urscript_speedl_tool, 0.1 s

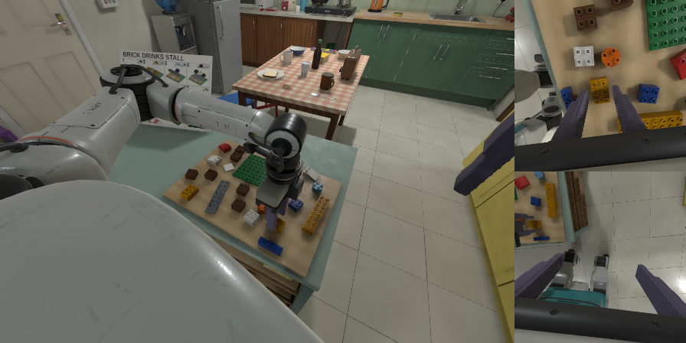R 256 142 84, 0 100 0, 75 0 -66, 128. L 50 461 284, 0 100 0, 53 0 85, 43. Base. Head 41 45. Camera 512, 0 71 70, 100 0 0

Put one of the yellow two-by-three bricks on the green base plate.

speedl(in_tool([0.000, 0.000, 0.000, 0.00, 0.00, 0.00]), a=5) # right
rq_move(0) # right
speedl(in_tool([0.000, -0.001, 0.034, 0.00, 0.00, 0.00]), a=5) # left
rq_move(170) # left
set_base([0.000, 0.000, 0.00])
set_head([0.00, 0.00])
